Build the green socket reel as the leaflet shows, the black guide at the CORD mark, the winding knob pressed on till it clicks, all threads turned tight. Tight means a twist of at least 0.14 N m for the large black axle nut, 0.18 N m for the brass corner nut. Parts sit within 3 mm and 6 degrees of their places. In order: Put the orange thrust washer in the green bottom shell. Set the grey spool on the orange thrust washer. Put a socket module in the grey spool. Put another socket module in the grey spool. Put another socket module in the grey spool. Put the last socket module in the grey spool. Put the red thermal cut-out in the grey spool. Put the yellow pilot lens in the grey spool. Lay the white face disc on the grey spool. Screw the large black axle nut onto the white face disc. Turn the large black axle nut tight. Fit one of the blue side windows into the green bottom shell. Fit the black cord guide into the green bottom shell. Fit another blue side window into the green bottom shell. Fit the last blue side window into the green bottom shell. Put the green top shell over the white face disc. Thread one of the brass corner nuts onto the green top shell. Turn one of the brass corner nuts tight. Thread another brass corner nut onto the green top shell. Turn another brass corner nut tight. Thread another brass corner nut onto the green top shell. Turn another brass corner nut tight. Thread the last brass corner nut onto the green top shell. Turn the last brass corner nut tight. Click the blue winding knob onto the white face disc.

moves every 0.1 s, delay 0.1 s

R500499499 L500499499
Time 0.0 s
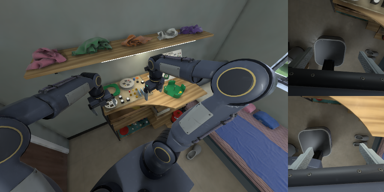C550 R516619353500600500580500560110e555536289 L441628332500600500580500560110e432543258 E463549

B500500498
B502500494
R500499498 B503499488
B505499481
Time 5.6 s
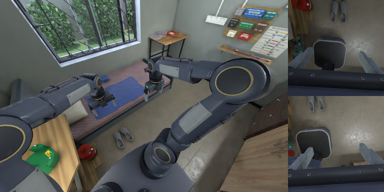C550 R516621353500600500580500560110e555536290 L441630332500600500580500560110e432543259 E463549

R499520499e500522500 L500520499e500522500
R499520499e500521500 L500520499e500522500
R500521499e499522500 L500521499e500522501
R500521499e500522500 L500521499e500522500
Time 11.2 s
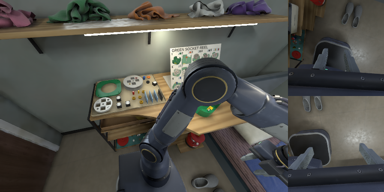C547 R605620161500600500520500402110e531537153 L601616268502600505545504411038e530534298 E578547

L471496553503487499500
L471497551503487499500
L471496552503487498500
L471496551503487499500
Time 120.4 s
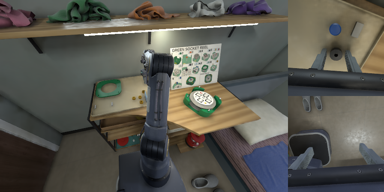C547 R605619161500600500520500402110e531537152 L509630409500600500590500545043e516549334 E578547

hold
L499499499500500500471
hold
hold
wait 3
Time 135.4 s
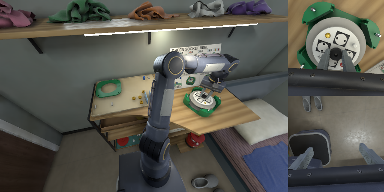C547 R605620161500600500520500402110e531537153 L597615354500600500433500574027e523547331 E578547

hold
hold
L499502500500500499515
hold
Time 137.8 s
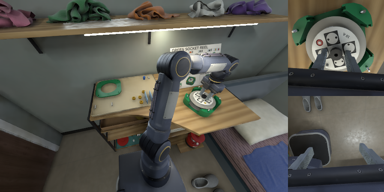C547 R605619161500600500520500402110e531537153 L597615354500600500550500413042e526543324 E578547

L499499499499445500500
L500499499500446500500
L499499500500445500500
L499500500500446500500
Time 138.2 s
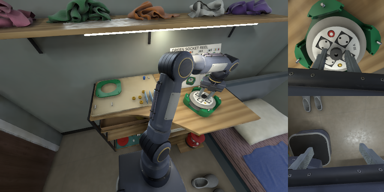C547 R605619161500600500520500402110e531537153 L597615354500600500596500474042e527542322 E578547

L499500500500445499500
L499499499500446499500
L499499500499446500500
L499499500499445500500
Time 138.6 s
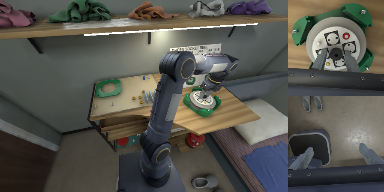C547 R605619161500600500520500402110e531537153 L597615354500600500586500550042e528542320 E578547

L499500500500446500500e501500499
L499499499500445500500
L499499500500448500500
L500499500500468500500
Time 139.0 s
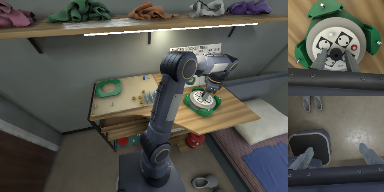C547 R605619161500600500520500402110e531537153 L597615354500600500527500596042e528541319 E578547

L499499500500487500500
hold
L499499499500500500460
L500500499500501500460
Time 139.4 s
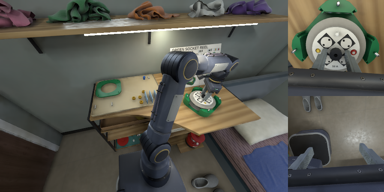C547 R605619161500600500520500402110e531537153 L597615354500600500516500599042e528541319 E578547

L500500500500501500460
L499499500
L499499500500500499461
hold
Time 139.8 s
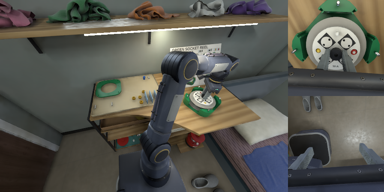C547 R605619161500600500520500402110e531537153 L597615354500600500517500599027e528541319 E578547

L499499499500503500500
L499500499500521500500
L499500499500542500500
L499501499500552500500
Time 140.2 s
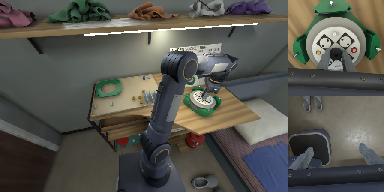C547 R605619161500600500520500402110e531537152 L597615354500600500545500589027e528541320 E578547

L499501500500554500500
L499501500500554500500
L499501500500554500500
L499501500500556500500
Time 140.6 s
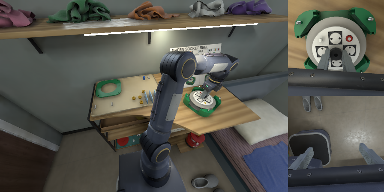C547 R605619161500600500520500402110e531537153 L597615354500600500595500532027e528542321 E578547

L499501499501555499500
L499501499501555499500
L499501499500555500500
L499501500500555500500e497503507
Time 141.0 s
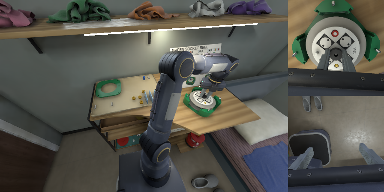C547 R605619161500600500520500402110e531537153 L597615354500600500590500456027e527542322 E578547

L499501500500555500500
L499501500500556500500
L499501500500555500500
L499502500500555500500
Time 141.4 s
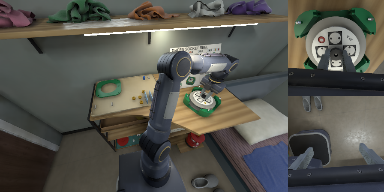C547 R605620161500600500520500402110e531537153 L597616354500600500532500405027e526544325 E578547

L499501500500554499500
L499501500500555499500
L499501500501555500500
L499501500501555500500
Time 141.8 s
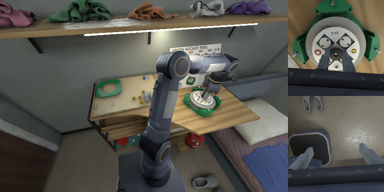C547 R605620161500600500520500402110e531537153 L597616354500600500456500410027e525544326 E578547

L499501500500554499500
L499501500500555499500
L499501500500555500500e496504507
L499501500500555500500
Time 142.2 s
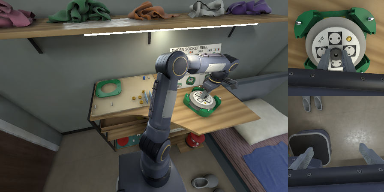C547 R605620161500600500520500402110e531537153 L597616354500600500405500468027e524545328 E578547

L499501500500554499500
L499501500500554499500
L499501500500555499500
L499501500500555499500
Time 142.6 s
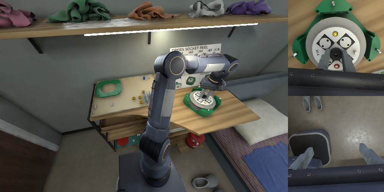C547 R605620161500600500520500402110e531537153 L597616354500600500410500544027e523547330 E578547

L499501500500551499500
L499501500500533499500
L499501500500513499500
hold
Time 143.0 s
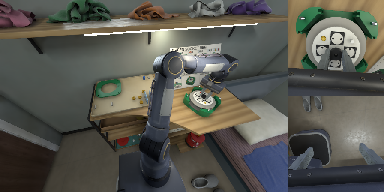C547 R605620161500600500520500402110e531537153 L597616354500600500441500581027e523547331 E578547

hold
L499501500500500500515
hold
L499501500500499499500
hold
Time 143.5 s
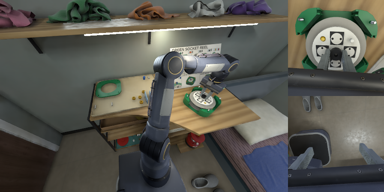C547 R605620161500600500520500402110e531537153 L597616354500600500442500582039e523547331 E578547

L499499500500496500500
L499499500500478500500
L500499499500458500500
L499498499500448500500
